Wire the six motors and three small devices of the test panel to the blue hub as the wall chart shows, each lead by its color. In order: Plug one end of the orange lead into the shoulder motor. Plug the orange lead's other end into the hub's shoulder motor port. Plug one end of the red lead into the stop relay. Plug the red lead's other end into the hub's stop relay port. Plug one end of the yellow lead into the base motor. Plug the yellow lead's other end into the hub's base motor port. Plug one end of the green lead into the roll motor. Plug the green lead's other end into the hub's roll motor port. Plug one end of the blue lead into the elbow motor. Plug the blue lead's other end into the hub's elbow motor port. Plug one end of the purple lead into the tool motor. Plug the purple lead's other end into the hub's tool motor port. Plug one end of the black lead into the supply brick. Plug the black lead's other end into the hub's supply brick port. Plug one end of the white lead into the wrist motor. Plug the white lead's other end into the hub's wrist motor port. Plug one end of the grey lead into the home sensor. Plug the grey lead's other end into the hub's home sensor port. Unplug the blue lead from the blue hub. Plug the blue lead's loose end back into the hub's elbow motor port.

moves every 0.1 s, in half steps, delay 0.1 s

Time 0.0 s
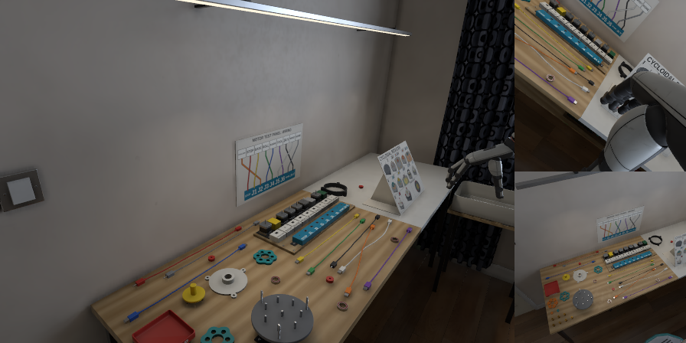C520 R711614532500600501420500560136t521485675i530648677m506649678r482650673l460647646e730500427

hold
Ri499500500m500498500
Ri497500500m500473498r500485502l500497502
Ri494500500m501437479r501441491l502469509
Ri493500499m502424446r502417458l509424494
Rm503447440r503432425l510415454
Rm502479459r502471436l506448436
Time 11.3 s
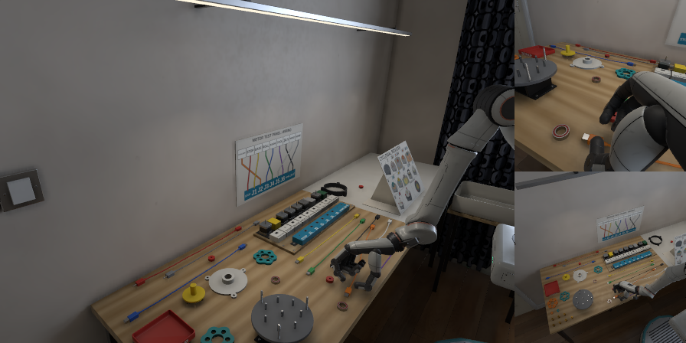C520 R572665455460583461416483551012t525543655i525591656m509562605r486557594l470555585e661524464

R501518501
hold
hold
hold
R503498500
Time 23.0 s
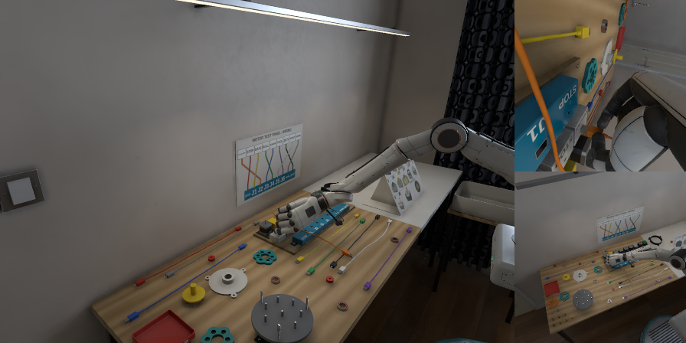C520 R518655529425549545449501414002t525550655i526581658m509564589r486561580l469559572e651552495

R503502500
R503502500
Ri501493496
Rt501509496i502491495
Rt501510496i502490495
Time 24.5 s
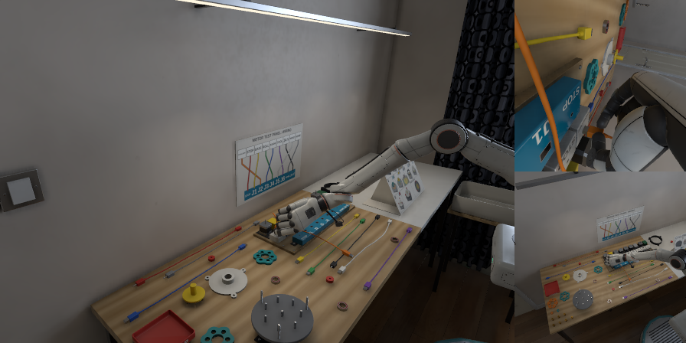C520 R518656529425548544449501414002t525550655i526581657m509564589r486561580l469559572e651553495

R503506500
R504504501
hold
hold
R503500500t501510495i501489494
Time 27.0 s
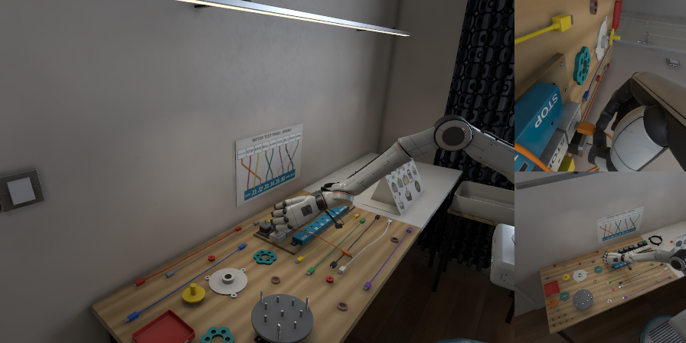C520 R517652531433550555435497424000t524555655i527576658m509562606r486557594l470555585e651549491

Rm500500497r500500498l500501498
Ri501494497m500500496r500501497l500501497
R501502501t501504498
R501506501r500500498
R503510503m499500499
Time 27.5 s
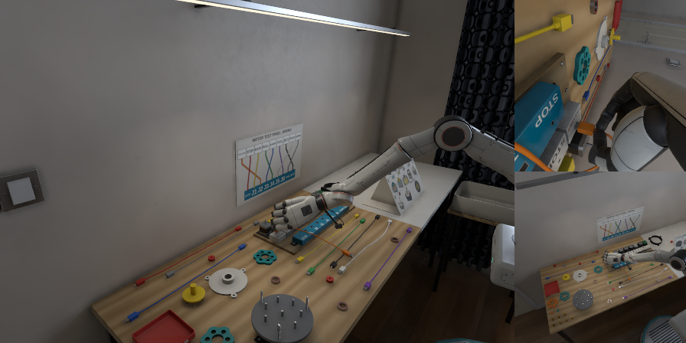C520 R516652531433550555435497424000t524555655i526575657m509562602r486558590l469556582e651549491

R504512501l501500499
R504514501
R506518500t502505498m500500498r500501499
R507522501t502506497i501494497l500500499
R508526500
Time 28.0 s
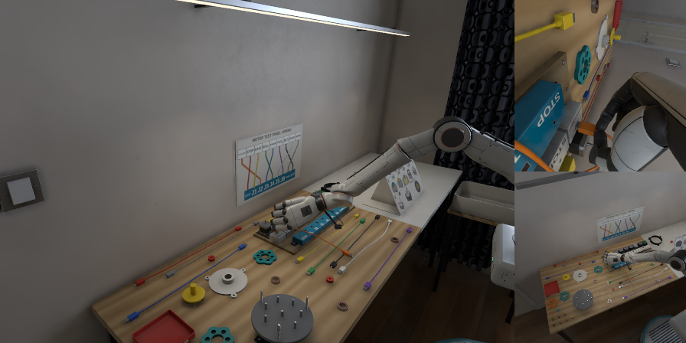C520 R516653531433549555435496424000t523555655i526575657m509563600r486558589l470556581e650550491

R508530500t502507497i501493497m500500498r499500498l500500499
R508530500
R508532500t502508496i502492496r500500498l501501498
hold
Rt502509496i502490496m500500498r500501498
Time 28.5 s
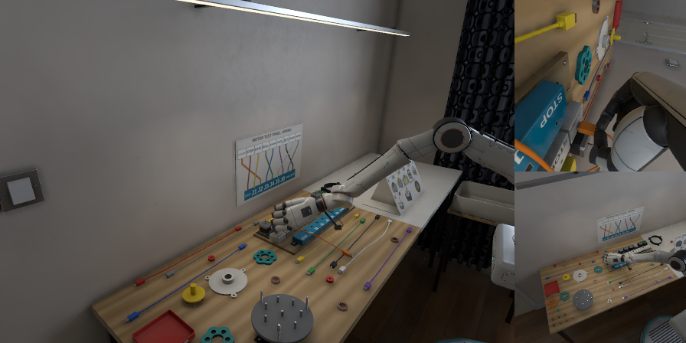C520 R516653531433549555435496424000t523556654i527576656m509563598r486558587l470557579e650551491

hold
R507522501t502510495i501490495l500500499
R507514501t502505497i501496497m500499502r500500501l501500501
R507506501t501495500i499507499m500500503r500500503l501498504
R507502499t501487502i498514500m500500503r500501505l501498505
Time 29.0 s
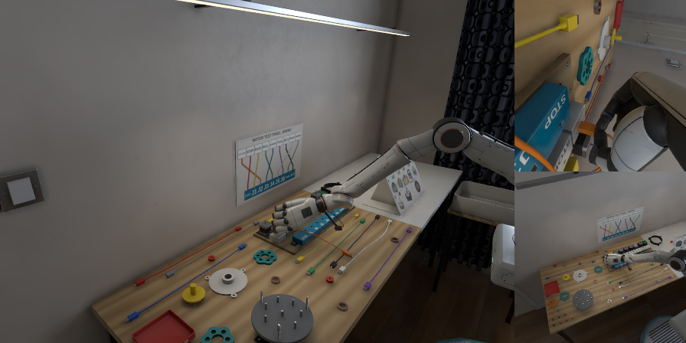C520 R517654531433550555435496424000t524556654i526576656m509562597r486559586l470557578e650551491

R511498494t501486501i498515501m500500503r499501504l501498504
R523488483t501488501i498512501m500500503r500500503l500500503
R535470473500500500500t500497499i500503500m500500503r500499502
R552458459496500499500i500499500m500500503
R559450455489498497500t500502500m499500503r500499501l500500501
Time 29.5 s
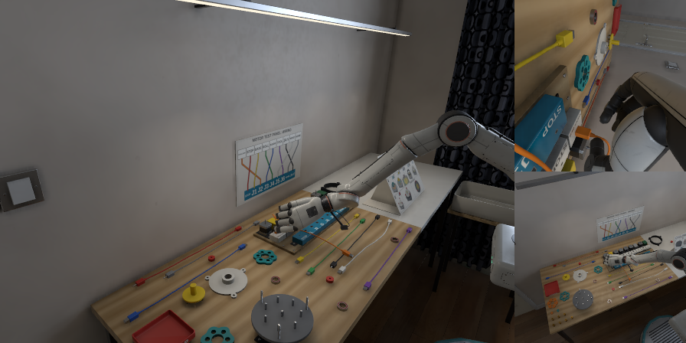C520 R522651526433550555435496424015t524541655i524592656m509562602r486558592l470555584e652545489

R550454462480498494500r500499501
R535466476473496490500m500500502r500499501
R525474483472494486500
R525474486473494487500
R525476489473494487500
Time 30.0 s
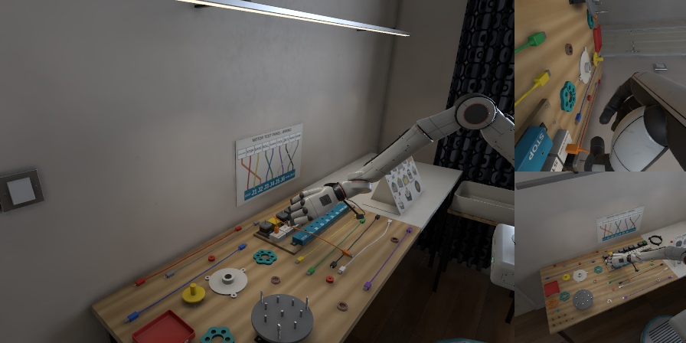C520 R533642517436564541437486424013t524543655i524591657m509562605r486557593l470555585e661532487

R528482492472494486500
R531488497473494484500
R537494500472494483500
R541496504470492482500
R542498503470492479500
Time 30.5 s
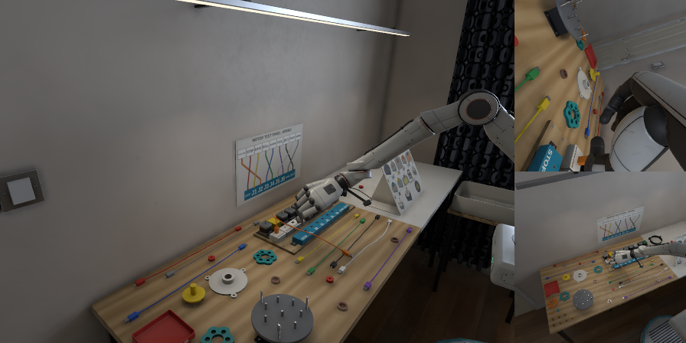C520 R542640514444580520439475425012t524543655i524591657m509562605r486557593l470555585e665529490

R547500504470494476500
R549500504470492473500
R551502506469492472500
R554506506469492469500
R554514503470490465500
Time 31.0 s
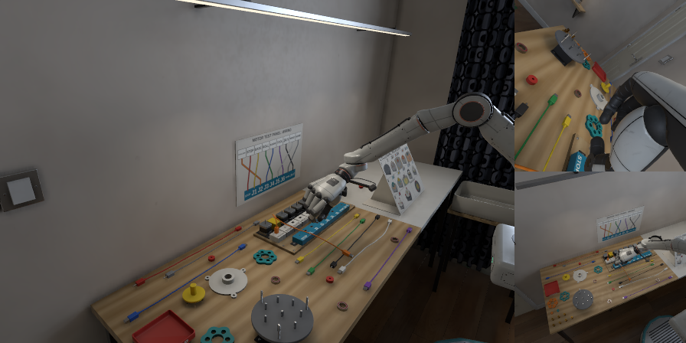C520 R553641513460592496438470428012t524543655i524591657m509562605r486557593l470555585e666532497

R552524504470490462500
R551534503473490459500
R551538503476490456500
R545540500480490455500
R538544499486488455500
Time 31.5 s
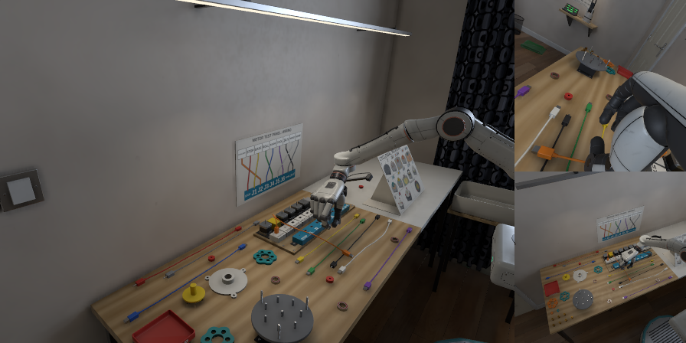C520 R570649512500595468434476429012t524543655i524591657m509562605r486557593l470555585e662545505

R528548494490488456500
R518550490494490458500
R513544490499492465500
R511534492501494473500
R507522493501496482500
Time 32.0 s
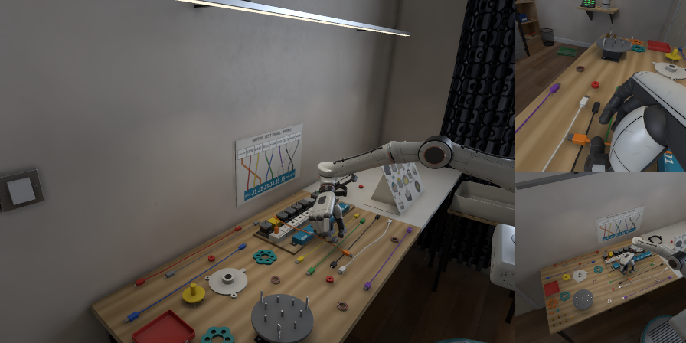C520 R578661511536586464435495424012t524543655i524591657m509562605r486557593l470555585e653570508

R504514496501498490500
R504506499501498496500
hold
R501498499
hold
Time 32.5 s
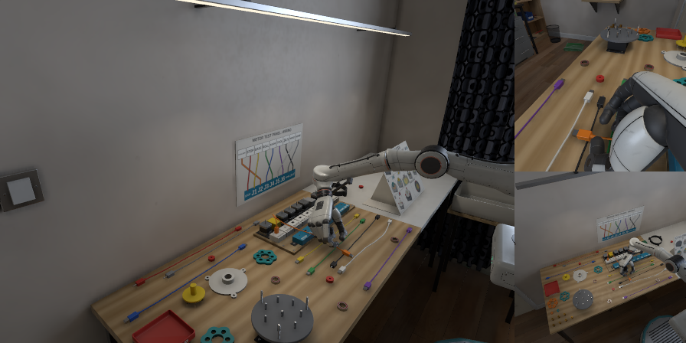C520 R579664510543583466437501423012t524543655i524591657m509562605r486557593l470555585e650578507

R503498497
R510500490504498507500
R518500482508496514500
R524504479511496517500
R524512482511496517500
R517518489510496513500
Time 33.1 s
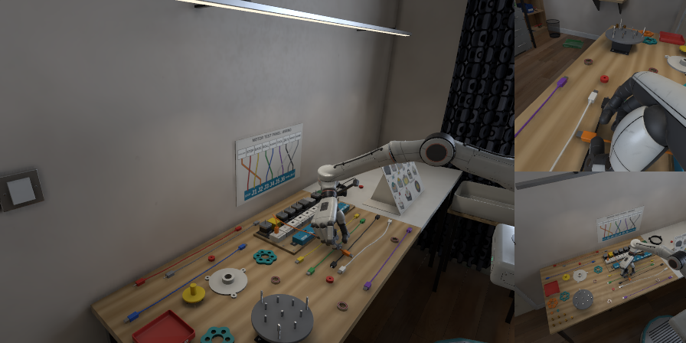C520 R581664507538587469438500422012t524543655i524591657m509562605r486557593l470555585e652564505

R508520494
R503516497
R503510500
R503504500
hold
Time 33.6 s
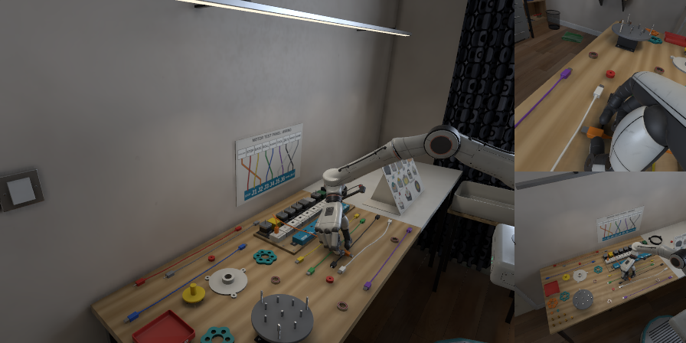C520 R583670505533591475440500420012t524543655i524591657m509562605r486557593l470555585e653560504

hold
hold
Rt500504500i501495500
hold
Rt500504500i501495500
Rt500503500i500495500
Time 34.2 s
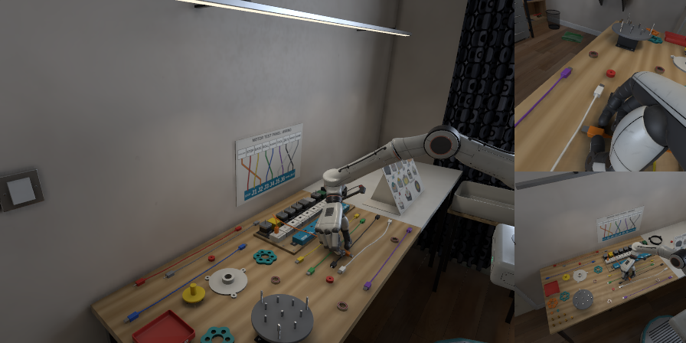C520 R583670505533591475439500420007t525546655i525587657m509562605r486557593l470555585e653560504

Ri500495500
Rt500503500i500495500
Rt500504500i501495500
Ri500498500
Rt500502498i500496498m500500499r500500499l500500499
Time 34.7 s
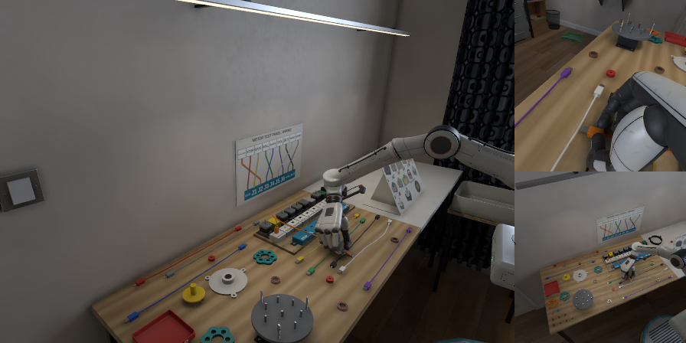C520 R583670505533591475439500420001t524549655i526581658m509562605r486557593l470555585e653560504

Rt501507496i501492495m500500496r500500496l501500496
Rt501511494i502488493m500499495
Rt501510495i502490494m500500495r500500496l501501496
R503494500t501506497i501494497m500500495r500500496l501501496
R503484500t501505497i501495497m500500496r500500496
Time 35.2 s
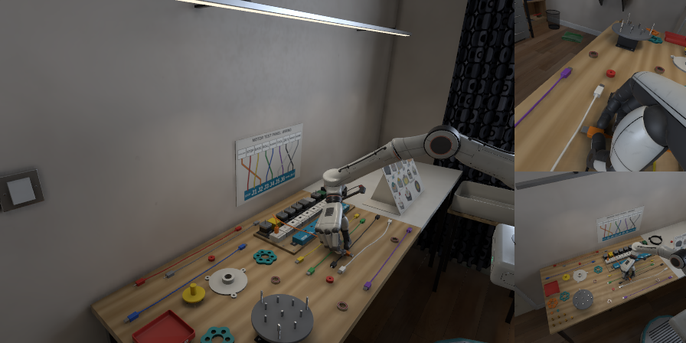C520 R583670505533591475439500420000t524549655i526581657m509562600r486557589l470556580e653560504

R503474500m500500496r500501496l501501497
R500468500m500500496r500501496l500501497
R500470500m500500496r499501496l500501497
Rm500500496r499501496l500501497
hold
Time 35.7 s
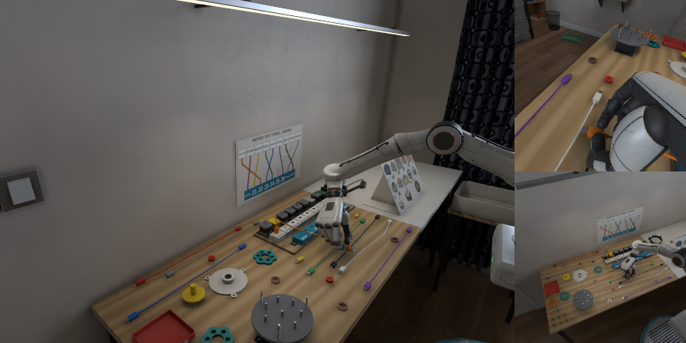C520 R583664505533591475440500420001t525549654i526580657m509562593r486558582l470558575e654556503

Rm500501497r500502498l500501498
hold
R503494500500500506500m500502498r500502499l500501499
R503486503500502511500
R503478506501504521500
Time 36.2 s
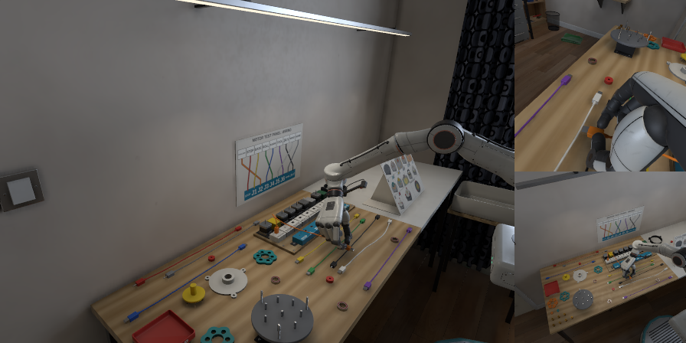C520 R583663505530592475439498420002t525549654i526580657m509564589r486560580l469559572e654555503

R503470506503506531500
R503462506506506537500
R501458507511508540500t500507497i501494496r499501500
R501460507514508540500t500505498i501495497
R503462508516508538500t500507497i501494497
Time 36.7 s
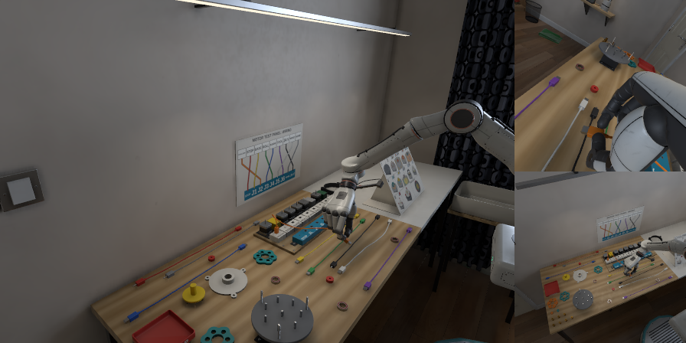C520 R581655507499598480437484424002t524549654i526581656m509564589r486561579l469559572e664538501

R499466513518508535500t501506497r500501499
R497470517521508535500
R496476518524508533500t501507497i501493496
R496478521524508530500t501506498i501494497
R494478523525508528500t501507497i501493496
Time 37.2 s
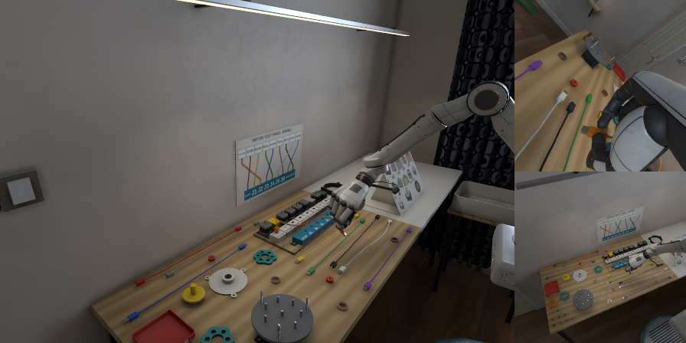C520 R578647513466594500438478425002t525549654i526581656m509564589r486561579l469560572e676523496

R496478521528508525500t501505498i501495498
R496480518528508523500t500507497i501494497
R494480517528506523500t501508496i502492496
R494482517528506520500t501509496i502491495
R494482517530504518500i501492496
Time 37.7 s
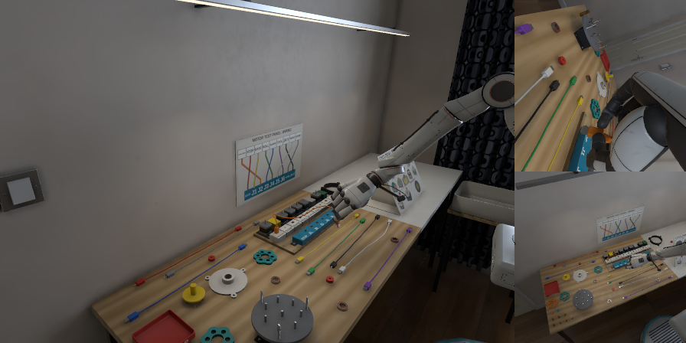C520 R575641520447581526437483424002t525549654i526580656m509564589r486561579l469560572e682516490

R493486518530504518500i501491495
R493492521530504516500i501492496
R489498525530506513500t501507497i501494497
R480504534530504513500t501508497i501492496
R465512547525504511500t501509496i502491495
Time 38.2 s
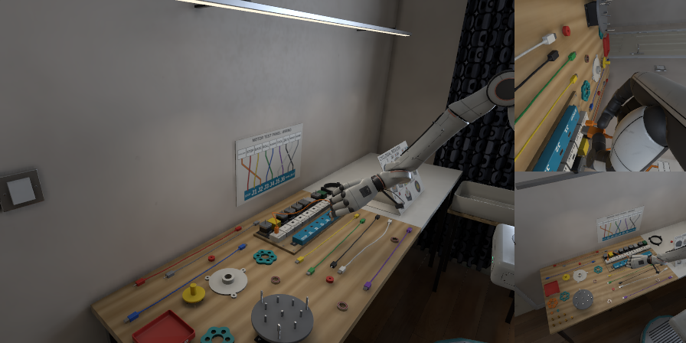C520 R571638527439563548435494424002t525549654i526581656m509564589r486561579l469560572e683515488

R442522561516502507500t501511495i502490494
R435534559t501512495i502489494
R449546545i502488493
R472546525t502514494i503487493
R487536513
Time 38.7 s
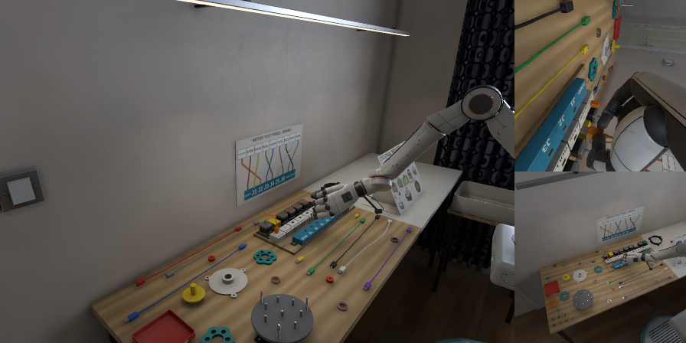C520 R557647541437556554434499425002t524549655i526580656m509564589r486561579l469560572e672526495

R494522506
Rt501512495i501488494
Rt501508497i500492496
R503498500t501506497i500494497
hold
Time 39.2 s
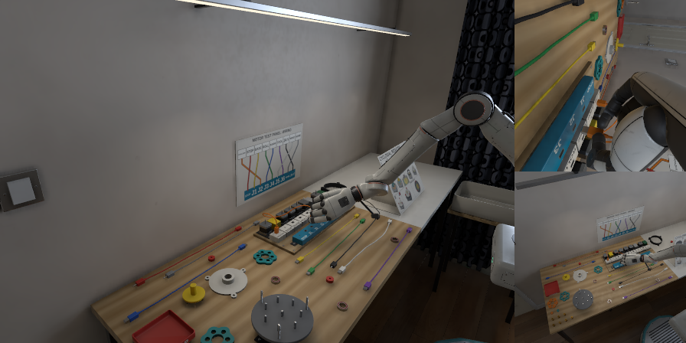C520 R556652543437555554434499425002t524549655i526581657m509564589r486561579l469560572e668531498

R503498500501500501500
hold
R501500499
R501504499503500503500
R504508499504502504500
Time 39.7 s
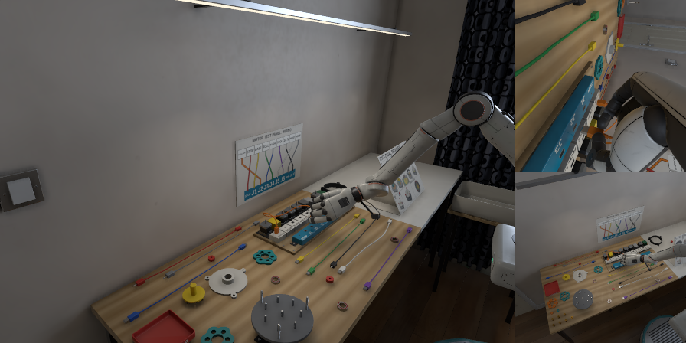C520 R556652543436554555434499425002t525549655i526581657m509564589r486561579l469560572e668531498

R504512499503502506500
R503510500503500506500
R503510500
R503508500
R503506500
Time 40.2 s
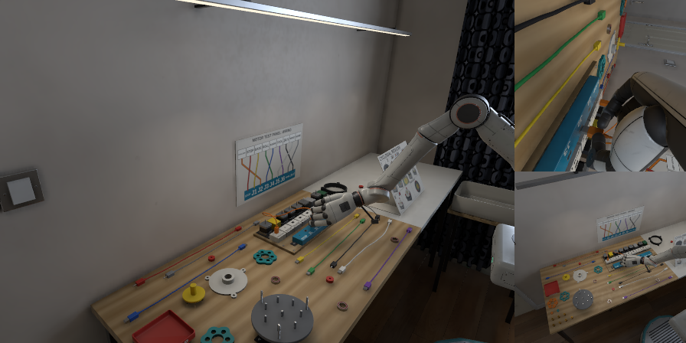C520 R556655543435551557434498425002t525549655i526581657m509564589r486561579l469560572e666534499

R503502500
R503502500
hold
Rt501507497i501493496
Rt501508497i501492496
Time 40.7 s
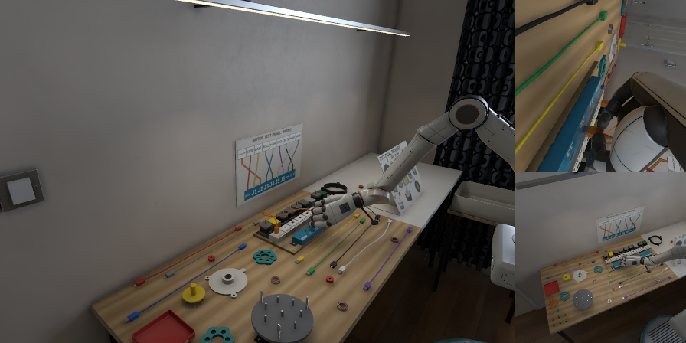C520 R556656543435550557434498425002t525549655i526581657m509564589r486561579l469560572e666534500

Rt501510496i502490495
Rt501511495i502489494
Rt502513494i503487493
R501502499t502514494
hold
R503504500
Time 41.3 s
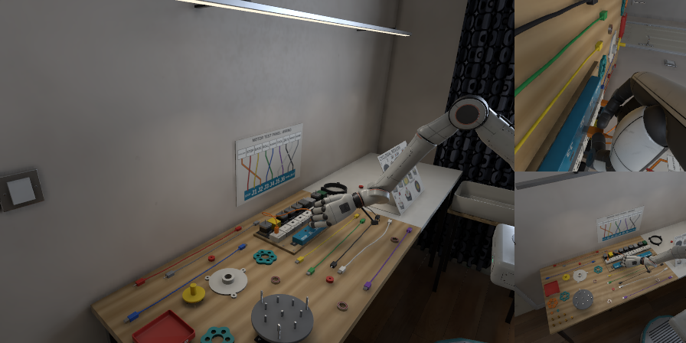C520 R556656543435550557434498425002t525550655i527581657m509564589r486561579l469560572e666535499

hold
R504506501
R503506500
R503506500
R503506500
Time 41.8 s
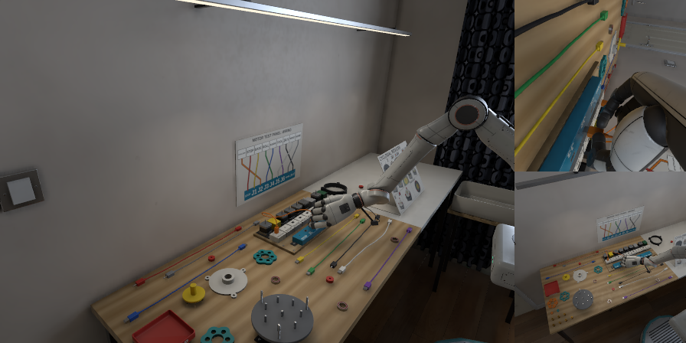C520 R556656543435550557434498425001t524550655i527581657m509564589r486561579l469560572e666535500

hold
R503504500
hold
hold
R504502501t502509496i501490495
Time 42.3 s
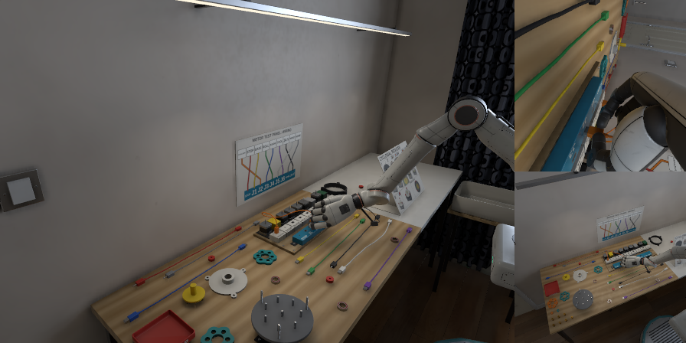C520 R556657543435550557434498425001t524550655i527581657m509564589r486561579l469560572e665535500

R504498501t501503499i500497499
R503496500t500499500i500501500
Rt500498500i500502500
R501488501t500497500i500503500
R499480504i500504500m500499502r500499501l500499501
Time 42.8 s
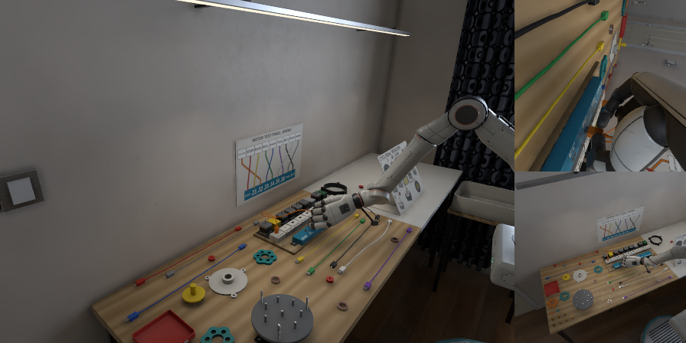C520 R556657543435551557434498425003t525548655i527582657m509564589r486561579l469560572e666535500

R497478506499500501500t499500500i499503500m500499508r500498506l501498505
R496482507497500503500t500501500m500497510r500498505l501498504
R499488504i499500500m499498510r500498509l501498507
Rm499500508r500500506
Rm500501506r500500505l500500504
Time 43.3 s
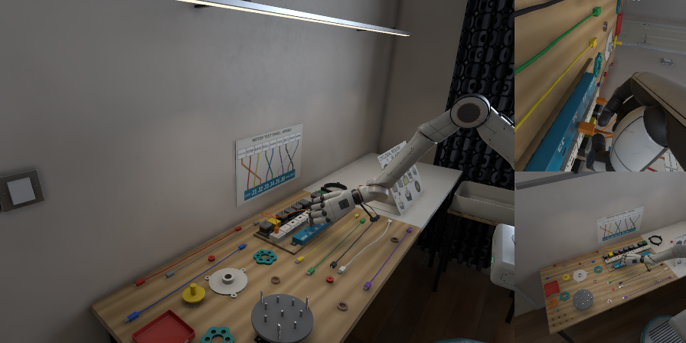C520 R555652544434551556434497425004t524548655i526585657m509561600r486558588l469556579e667533499

Rr500500503l500500502
Rt500503500i500497500m500500502r500498504l501499504
R500498500t500505500i500494500
R499498501
Rt500504500i501494500
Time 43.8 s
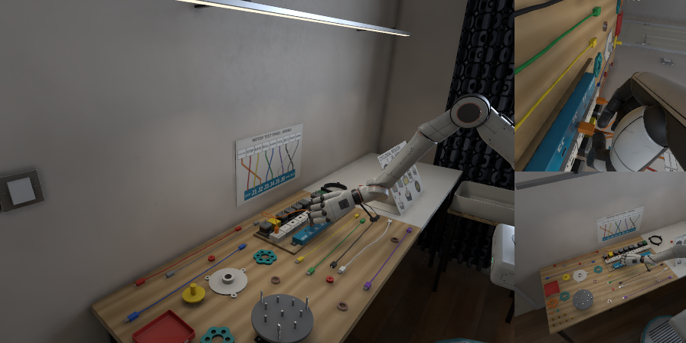C520 R555653544434551556434497425000t525551655i526583657m509561605r486557593l470555584e667533499

Rt500503500i501494500
R503500500t500503500i501494500
R504504501t500504499i500499499
R504510501t500504498i500495497r500500499l500500499
R504512501i501494497m500500498r500500498l500500498
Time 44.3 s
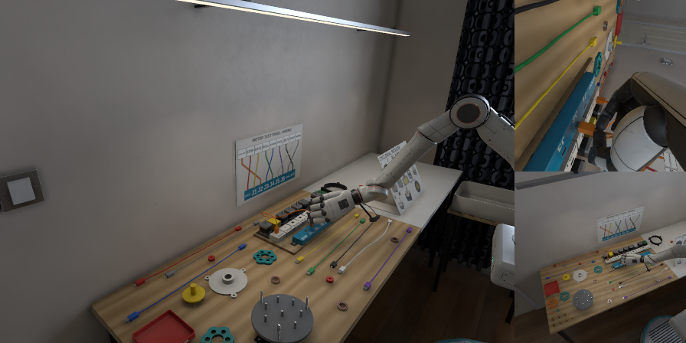C520 R555653544434550556434497425000t524555655i526577658m509562605r486557594l470555585e667534500

R504514501t501503498m500500496r500501497l500501497
R506518500r500501497
R507520499
R507524499m500500499l501500499
R507524499
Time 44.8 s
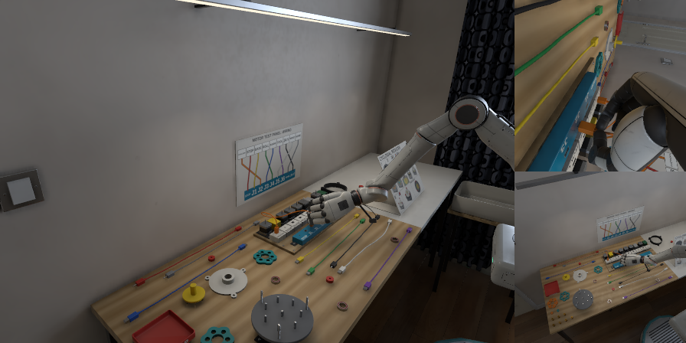C520 R555654544434550556434496425000t524555655i527576657m509562602r486558590l469556582e666535500

R508522500
hold
hold
R507514501t500502499i500496498
R508506500t500497499i499504499m500500502r500500501l500500501
R510502499t500490500i498511499m500500503r500500503l500500503
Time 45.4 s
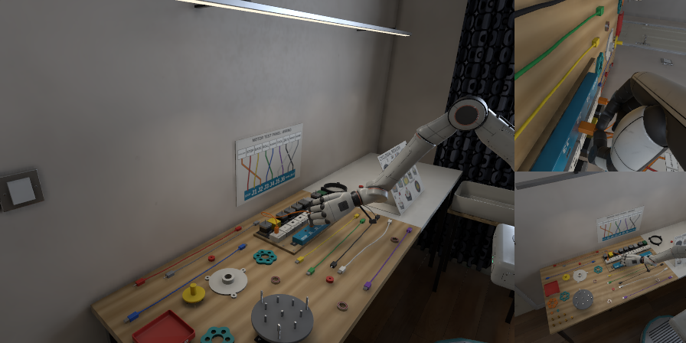C520 R555654544434550556434496425000t524555654i526576657m509562601r486558590l470556581e666535500

R511498494t500488501i498513500m500500503
R523486483i498512501m500500503r500500503
R535472470i499506500r500499501l500499501
R551456458494506503500i500501500
R559448449489516506500
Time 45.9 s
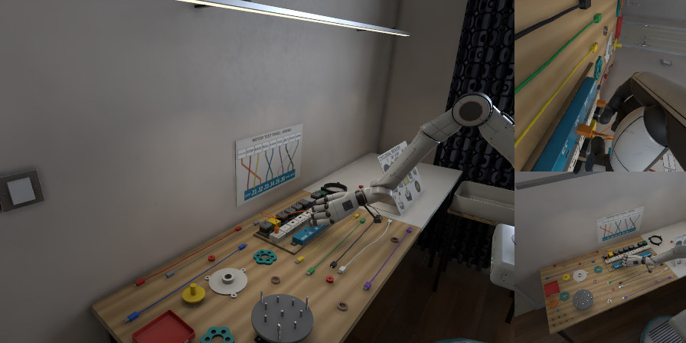C520 R560652541434551556434497425013t524543655i524592657m509562606r486557594l470556584e669531498

R555450453480528511500
R545454463473536516500i500499500
R533456482473542518500
R525452494473544521500
R518448510473546521500
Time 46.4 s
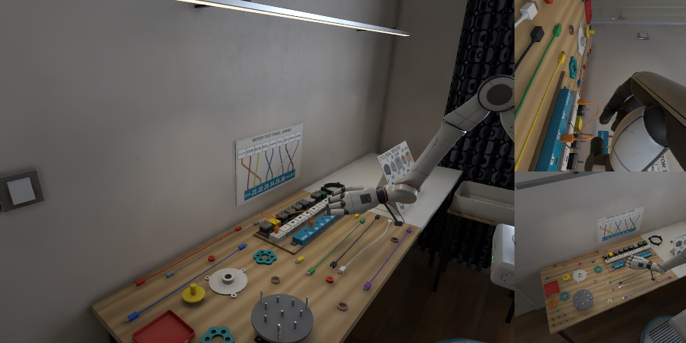C520 R573640531444555561419475448013t524542655i525591657m509562606r486557594l469555584e677518487

R511444523475546523500
R506444528476546524500
R504444533475546525500
R504442533475544525500
R504442533475544525500
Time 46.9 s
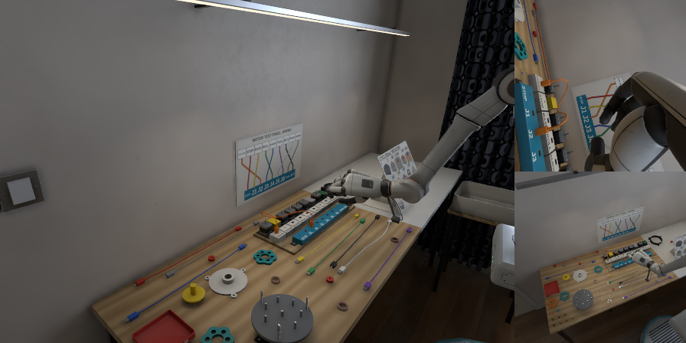C520 R576626537458562566414449493013t524542655i525591657m509562606r486557594l469555584e682512478

R504442533475544525500
R504442533473544527500
R506442531473544527500
R504444530473544527500
R504446530473542527500
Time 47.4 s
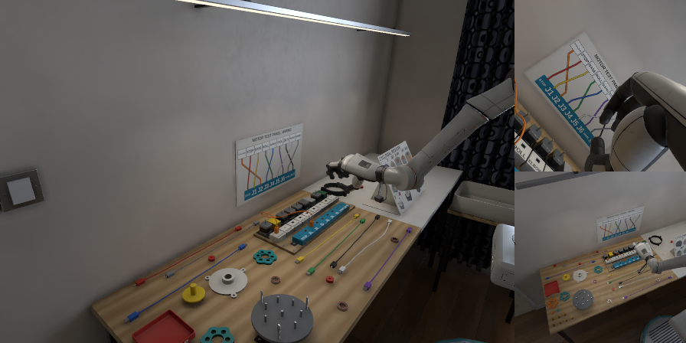C520 R578611546468570563436435540013t524542655i525591657m509562606r486557594l469555584e686508472

R503446531472542528500
R503448531472542528500
R503454531472542528500
R506464537472540528500
R506474542470540527500
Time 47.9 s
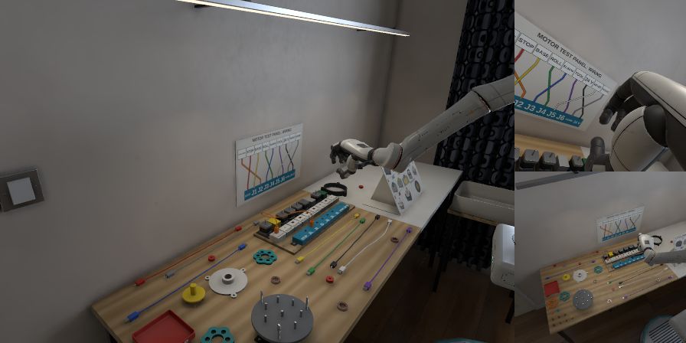C520 R579599554471579554475439575013t524542655i525591657m509562606r486557594l469555584e689507470

R506484548470540527500
R507490552470540527500
R507496555469540525500
R507498552469538525500
R508498554470538527500
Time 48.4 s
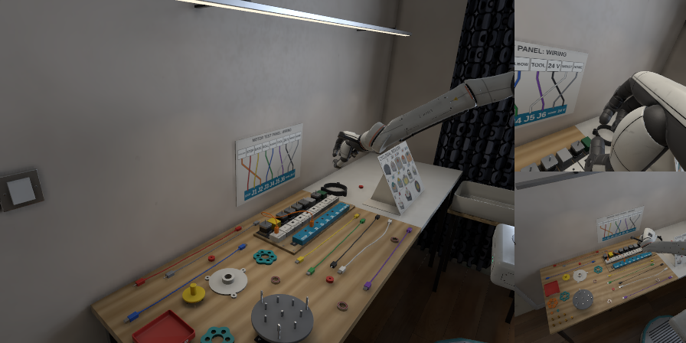C520 R580596566467585541519463591013t524542655i525591657m509562606r486557594l469555584e685509474

R510496552470538527500
R507496544475530523500
R506496534482524518500
R506498525487518513500
R503498514492510508500
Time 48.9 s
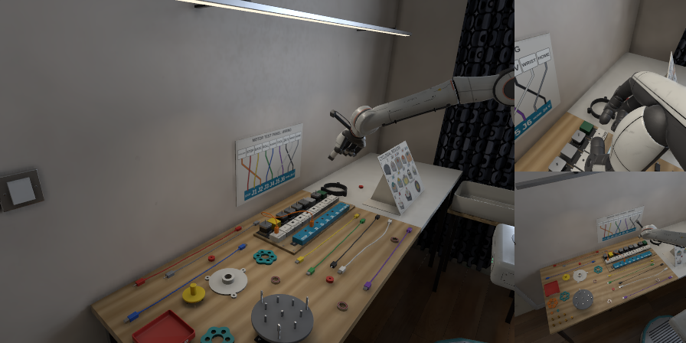C520 R581596578458586531552495585013t524542655i525591657m509562606r486557594l469555584e681513481

R504498507
hold
R501498499500500500500
R501498499
hold
hold
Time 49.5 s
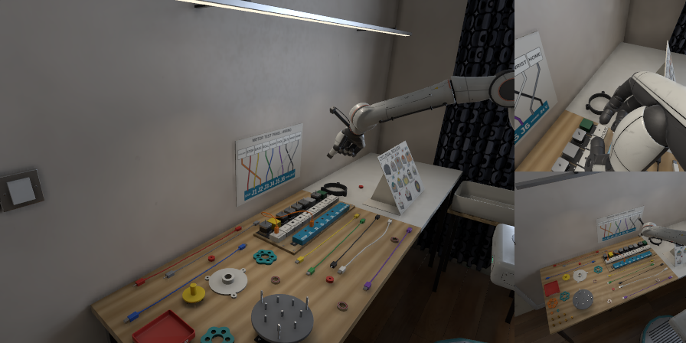C520 R581596580456585529556501583013t524542655i525591657m509562606r486557594l469555584e680514483

B501503500
B502508500
B504515500
B505521500
B507526500
